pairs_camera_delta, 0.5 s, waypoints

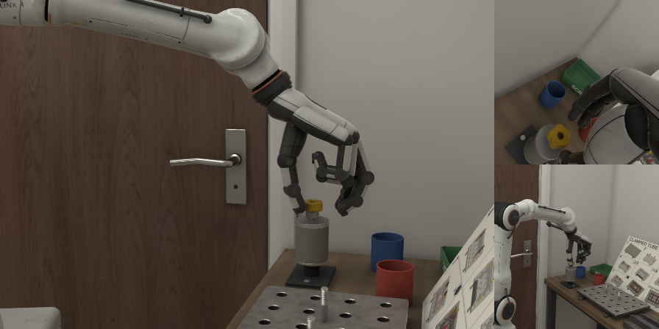R 120 61 1051, 0 98 19, 100 -1 3, 49, tips 21 33 176, 34 102 178, 9 103 178, -14 58 93, -30 56 85. Camera 388, -1 -98 -18

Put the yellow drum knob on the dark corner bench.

position x=-12 y=-3 z=+20 rotation rx=-0.3 ry=-0.5 rz=+0.3 grip=+2 thumb thumb_x=+0 thumb_y=-1 thumb_z=+0 index index_x=+0 index_y=-1 index_z=+0 ring ring_x=+0 ring_y=+0 ring_z=-1 little little_x=+1 little_y=+0 little_z=+0
